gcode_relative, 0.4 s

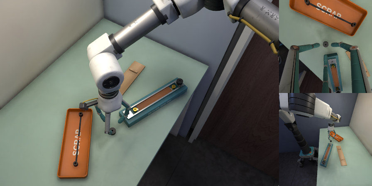R 522 -130 71, 0 0 -100, 43 -90 0, 48, tips 0 -30 199, 27 15 200, -26 15 199. Base. Camera 250 208 881, 26 -51 -82, -86 -51 5

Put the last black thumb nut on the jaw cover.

G91 G1 X0.6 Y-0.7 Z-40.8
